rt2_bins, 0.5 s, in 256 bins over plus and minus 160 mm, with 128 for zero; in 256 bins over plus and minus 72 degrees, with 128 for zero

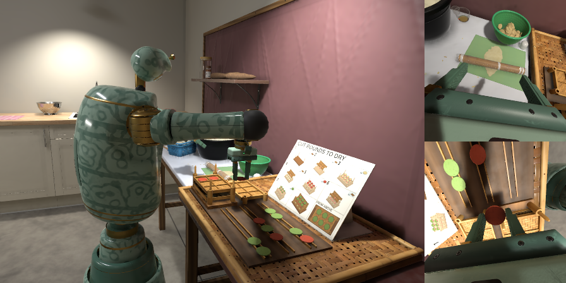R 461 -128 182, -1 -1 -100, -100 0 1, 42. L 461 403 203, 77 4 -64, 5 -100 -1, 110. Base. Camera -45 -1102 563, 35 91 -21, 93 -35 3

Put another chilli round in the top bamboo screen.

0 110 212 128 128 128 128 159 128 128 128 128 128 128 0 128 128 128
